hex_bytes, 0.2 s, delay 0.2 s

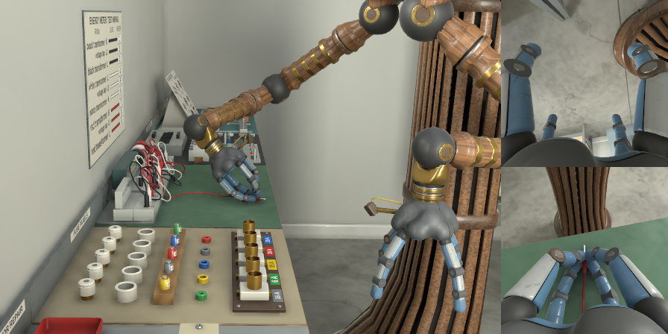R 27 555 1780, 67 73 -12, -63 48 -61, 7, tips 0 -10 177, 12 1 177, 3 16 178, -16 -3 177. L 363 525 1112, 0 100 0, -47 0 88, 195, tips 0 110 179, 110 0 179, 0 -110 179, -110 0 179. Base. Camera 576, 1 25 97, 100 -3 0

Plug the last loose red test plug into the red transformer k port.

8337717C582A76B7BEFFF8007E781A82D7FF8198018288127D9800811800800800800800800000800800800800800800800800800800800800800800800
